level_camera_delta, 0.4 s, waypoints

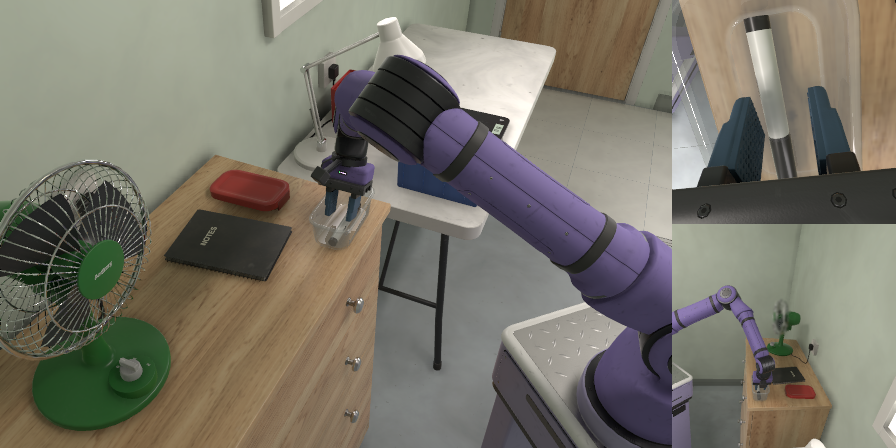R 11 764 934, -14 94 -31, -92 -1 39, 34. Camera 1756, 0 65 76, 100 0 0

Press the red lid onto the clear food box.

R481435526504528495500
